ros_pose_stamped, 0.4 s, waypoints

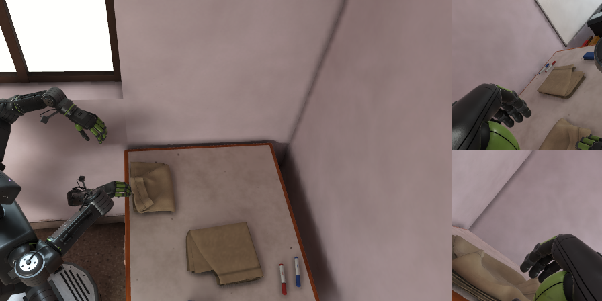R 520 15 59, 72 -34 -60, 55 -25 80, 36, tips 15 21 124, 21 73 125, 4 73 125, -12 73 122, -28 75 109. L 460 116 382, 17 -31 -94, -46 82 -35, 55, tips 15 -12 125, 21 -81 126, 4 -82 125, -12 -82 122, -28 -84 109. Base. Camera 63 -943 1673, 48 42 -77, 76 -64 13
right_pose: {position: {x: 0.5197, y: 0.0147, z: 0.0593}, orientation: {x: 0.755, y: 0.482, z: 0.239, w: 0.375}}
right_gripper: {position: 0.0361}
right_thumb: {thumb_x: 0.0151, thumb_y: 0.0215, thumb_z: 0.1244}
right_index: {index_x: 0.0212, index_y: 0.0726, index_z: 0.1251}
right_middle: {middle_x: 0.0039, middle_y: 0.0725, middle_z: 0.1250}
right_ring: {ring_x: -0.0123, ring_y: 0.0728, ring_z: 0.1216}
right_little: {little_x: -0.0276, little_y: 0.0747, little_z: 0.1091}
left_pose: {position: {x: 0.4595, y: 0.1158, z: 0.3821}, orientation: {x: -0.247, y: 0.953, z: -0.171, w: 0.043}}
left_gripper: {position: 0.0548}
left_thumb: {thumb_x: 0.0152, thumb_y: -0.0118, thumb_z: 0.1246}
left_index: {index_x: 0.0207, index_y: -0.0812, index_z: 0.1256}
left_middle: {middle_x: 0.0040, middle_y: -0.0820, middle_z: 0.1253}
left_ring: {ring_x: -0.0124, ring_y: -0.0817, ring_z: 0.1219}
left_little: {little_x: -0.0275, little_y: -0.0839, little_z: 0.1093}
base: {forward: 0.0000, left: 0.0000, turn_left: 0.000}

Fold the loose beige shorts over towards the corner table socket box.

right_pose: {position: {x: 0.5011, y: 0.0256, z: 0.0875}, orientation: {x: 0.792, y: 0.507, z: 0.184, w: 0.287}}
right_gripper: {position: 0.0365}
right_thumb: {thumb_x: 0.0152, thumb_y: 0.0212, thumb_z: 0.1244}
right_index: {index_x: 0.0212, index_y: 0.0729, index_z: 0.1250}
right_middle: {middle_x: 0.0040, middle_y: 0.0726, middle_z: 0.1250}
right_ring: {ring_x: -0.0123, ring_y: 0.0730, ring_z: 0.1216}
right_little: {little_x: -0.0276, little_y: 0.0749, little_z: 0.1090}
left_pose: {position: {x: 0.4603, y: 0.1150, z: 0.3809}, orientation: {x: -0.247, y: 0.953, z: -0.170, w: 0.042}}
left_gripper: {position: 0.0546}
left_thumb: {thumb_x: 0.0151, thumb_y: -0.0111, thumb_z: 0.1247}
left_index: {index_x: 0.0207, index_y: -0.0811, index_z: 0.1256}
left_middle: {middle_x: 0.0041, middle_y: -0.0813, middle_z: 0.1250}
left_little: {little_x: -0.0273, little_y: -0.0843, little_z: 0.1092}
